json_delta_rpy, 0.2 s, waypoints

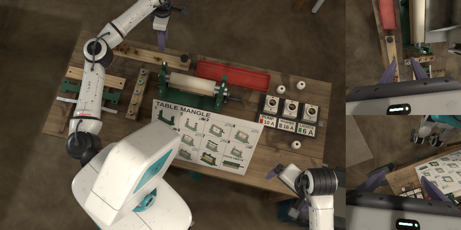R 393 -309 1150, 0 0 -100, 0 100 0, 128. L 550 400 1020, -15 -10 -98, -82 -54 18, 51. Base. Camera 94 -146 2214, 21 24 -95, 70 -71 -3

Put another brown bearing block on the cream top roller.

{"right": {"position": {"x": 0.1, "y": -0.2, "z": -0.1}}, "left": {"position": {"x": -13.0, "y": 50.5, "z": -11.9}, "rotation": {"roll": 1.2, "pitch": -1.3, "yaw": 1.0}, "grip": 0.37}, "base": {"forward": 0.0, "left": -0.1, "turn_left": 0.0}}
